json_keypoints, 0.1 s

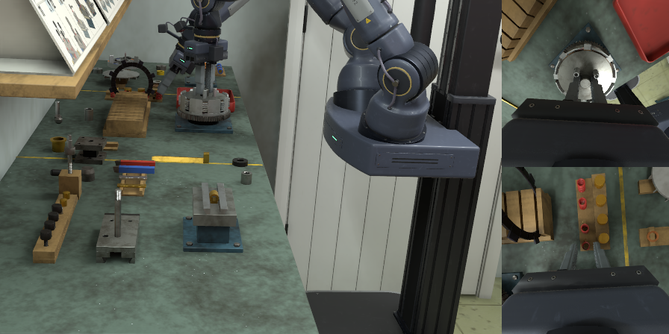R 616 -237 39, 50 0 -87, -1 -100 0, 31. L 509 -11 96, 0 0 -100, -73 -68 0, 21. Base. Camera 607 1759 507, -12 -94 -33, -99 11 7
{"right": {"points": [555.7, -236.9, 142.6, 616.0, -211.9, 38.7, 615.4, -262.6, 38.5]}, "left": {"points": [509.1, -11.2, 215.7, 493.7, -24.8, 95.7, 523.7, 3.1, 95.6]}, "base": [0.0, 0.0, 0.000]}

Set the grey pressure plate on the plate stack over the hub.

{"right": {"points": [561.5, -236.6, 132.5, 621.9, -214.9, 28.7, 621.3, -259.3, 28.6]}, "left": {"points": [509.1, -11.2, 211.9, 501.2, -17.6, 91.9, 515.9, -4.0, 91.9]}, "base": [0.0, 0.2, 0.000]}
